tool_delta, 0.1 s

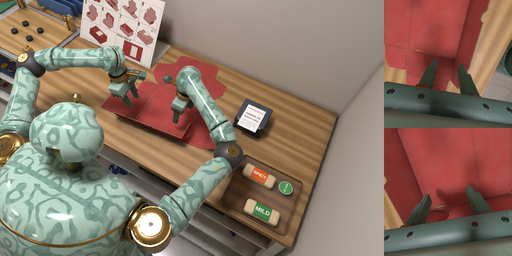R -3 933 691, -13 99 5, 42 1 91, 70. L -186 884 711, 22 98 -3, -40 6 -92, 40. Base. Camera 1821, 4 83 55, 100 -5 0

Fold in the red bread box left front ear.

R511500547499501497500 L469553502501496500500 B500500500
